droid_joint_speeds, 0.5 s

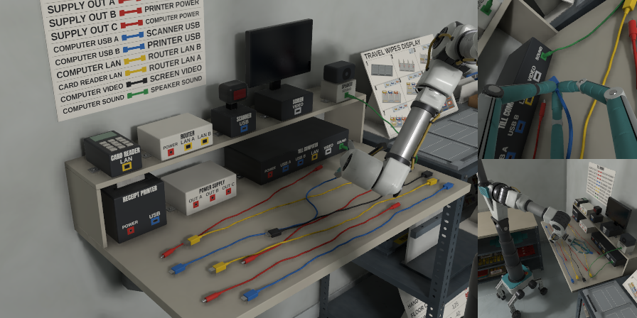R joints 60 72 -125 111 5 -100 -35, 381 -638 914, 25 -89 -37, -26 31 -92, 3, tips 0 -9 199, 5 4 200, -7 4 200. Torso joints 482. Base. Camera 107 860 1621, 35 -84 -42, -93 -38 -1

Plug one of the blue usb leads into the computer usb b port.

[-0.18, 0.23, 0.07, 0.00, -0.70, 0.49, -0.31, 1.00, 0.000, 0.000, 0.000, 0.000, 0.000, 0.000, 0.000, 0.000, 0.000, -0.001, 0.000, 0.000, 0.000]
